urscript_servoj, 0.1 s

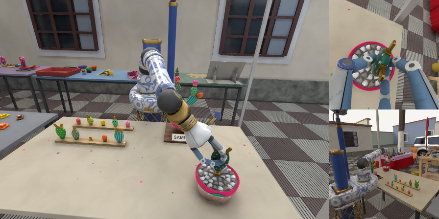R joints -13 68 10 44 39 52 6, 711 353 145, 15 68 -71, 98 -21 0, 11, tips 0 -24 147, 7 5 143, -5 6 143. Torso joints 581. Base. Camera 1136 203 506, -91 -7 -41, -8 100 2
servoj([-0.2253, 1.1949, 0.1685, 0.7686, 0.6791, 0.9096, 0.1134])
rq_move(234)
set_thumb([0.000, -0.024, 0.147])
set_index([0.007, 0.005, 0.143])
set_middle([-0.005, 0.006, 0.143])
set_torso([0.581])
set_base([0.000, 0.000, 0.0000])

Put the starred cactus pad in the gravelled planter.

servoj([-0.2254, 1.1972, 0.1685, 0.7666, 0.6790, 0.9109, 0.1140])
rq_move(240)
set_thumb([0.000, 0.008, 0.128])
set_index([0.001, -0.015, 0.133])
set_middle([0.001, -0.015, 0.133])
set_base([0.000, 0.000, -0.0001])
